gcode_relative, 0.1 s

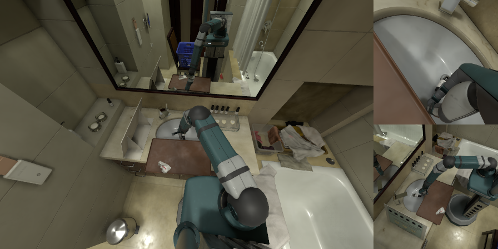R 525 309 794, -34 -6 -94, 88 34 -34, 0, tips 14 44 123, 17 54 126, 7 44 72. Base. Head 8 55. Camera 12 183 1754, 57 8 -82, 14 -99 0

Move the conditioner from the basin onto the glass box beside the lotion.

G91 G1 X-1.8 Y0.3 Z0.9
